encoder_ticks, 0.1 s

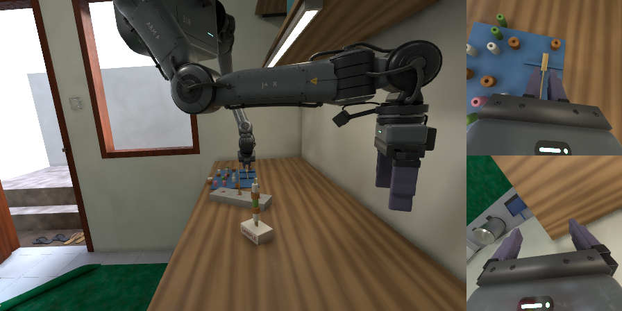R joints 25 -3 -6 71 1 -96 5, 570 -190 234, 0 0 -100, 0 100 0, 94. L joints -31 52 -36 92 -17 -76 0, 35 502 65, -24 62 -74, 93 36 0, 18. Torso joints 679. Base. Camera 459 -632 394, -40 89 -21, 92 40 -6
2329,2019,1982,2856,2062,958,2106,94,1696,2636,1639,3097,1852,1181,2049,18,679,0,0,2048

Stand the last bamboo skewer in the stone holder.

2329,2019,1983,2856,2062,958,2105,94,1708,2627,1632,3076,1855,1155,2048,18,679,0,0,2048
